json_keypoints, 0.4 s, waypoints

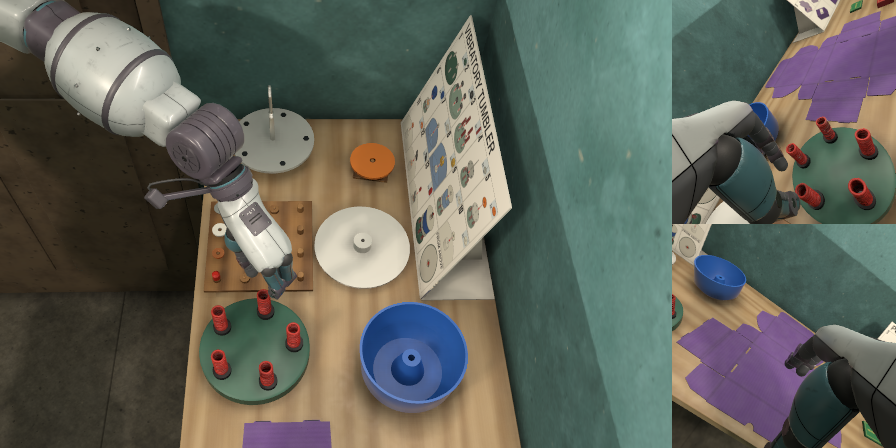R 563 -149 207, 0 -1 -100, 100 0 0, 119, tips 21 -14 152, 30 130 154, 6 130 154. L 717 277 140, 2 0 -100, -67 74 -1, 17, tips 22 -32 153, 23 -84 155, 9 -54 93. Base. Camera 756 -258 1098, 7 55 -83, 100 -8 3
{"right": {"points": [563.2, -147.8, 327.0, 493.6, -148.3, 207.0, 632.6, -148.9, 206.9], "thumb": [21.4, -13.6, 151.9], "index": [29.9, 129.6, 153.6], "middle": [5.8, 130.3, 154.5]}, "left": {"points": [715.6, 276.7, 260.2, 705.2, 290.9, 140.0, 729.7, 263.7, 140.3], "thumb": [21.5, -32.2, 153.2], "index": [22.8, -84.3, 155.1], "middle": [8.9, -54.1, 93.1]}, "base": [0.0, 0.0, 0.000]}

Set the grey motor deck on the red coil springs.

{"right": {"points": [563.2, -147.8, 327.1, 493.6, -148.3, 207.1, 632.6, -148.9, 207.0], "thumb": [21.2, -13.5, 151.9], "index": [30.0, 129.5, 153.6], "middle": [5.7, 130.2, 154.5]}, "left": {"points": [715.7, 283.5, 259.6, 704.5, 306.2, 140.3, 734.1, 273.4, 139.4], "thumb": [21.5, -25.2, 153.2], "index": [21.8, -90.3, 155.0], "middle": [8.9, -54.2, 93.2]}, "base": [0.0, 0.1, 0.000]}
